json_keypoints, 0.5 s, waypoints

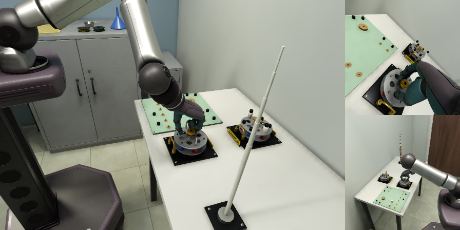R 457 -335 67, 1 0 -100, 100 -5 1, 29, tips 15 28 124, 24 68 125, 8 76 127, -10 40 66, -21 39 59. Base. Camera 150 -760 486, 42 71 -57, 87 -48 4
{"arm": {"points": [455.6, -335.4, 186.7, 432.1, -333.8, 66.5, 480.9, -336.2, 66.9], "thumb": [15.4, 27.8, 124.0], "index": [23.5, 67.5, 125.4], "middle": [7.8, 75.9, 127.4], "ring": [-9.9, 39.9, 65.5], "little": [-21.5, 39.4, 58.8]}, "base": [0.0, 0.0, 0.000]}

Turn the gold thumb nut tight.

{"arm": {"points": [481.8, -330.0, 184.8, 459.2, -328.4, 64.8, 504.4, -331.0, 64.8], "thumb": [14.7, 25.7, 124.2], "index": [23.5, 67.7, 126.3], "middle": [6.3, 66.5, 125.3], "ring": [-10.0, 40.0, 65.0], "little": [-21.3, 39.3, 58.9]}, "base": [0.0, -0.2, -0.002]}
